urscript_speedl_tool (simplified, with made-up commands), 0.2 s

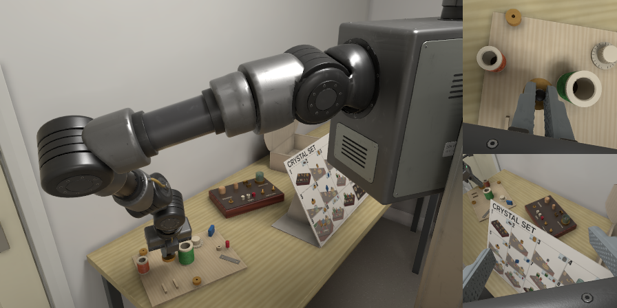R 402 308 1074, -84 54 1, -8 -14 99, 110. L -194 630 745, -17 91 39, 92 0 40, 12. Base. Camera 709, -1 42 91, 100 3 0

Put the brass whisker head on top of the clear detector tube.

right: speedl(in_tool([0.000, 0.000, 0.000, 0.00, 0.00, 0.00]), a=5)
right: rq_move(0)
left: speedl(in_tool([0.075, 0.040, -0.090, -0.02, 0.02, 0.06]), a=5)
left: rq_move(235)
set_base([0.000, 0.000, 0.00])
